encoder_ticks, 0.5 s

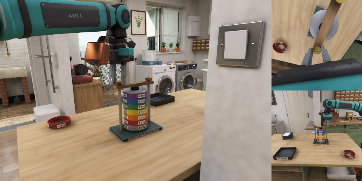R joints -1 17 67 0 96 168, 818 9 223, 0 0 -100, 21 -98 0, 29. Base. Camera 324 -435 342, 78 58 -23, 59 -81 -2
2041,2237,2813,2049,3140,3962,29,0,0,2048

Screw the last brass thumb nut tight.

2040,2238,2811,2049,3142,3639,44,0,0,2048
